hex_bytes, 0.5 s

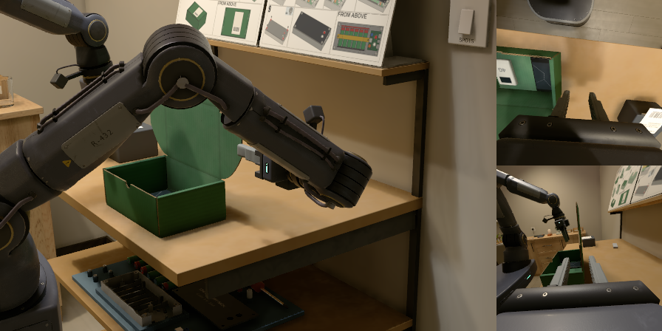R 1 343 1186, -61 0 80, 80 4 61, 36. L -298 374 1444, 14 99 10, -59 0 81, 36. Base. Camera 1287, -1 30 95, 100 3 0

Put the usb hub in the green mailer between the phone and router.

801800804800800800AAE50ABCA9DD80F6A980CAB8800800800
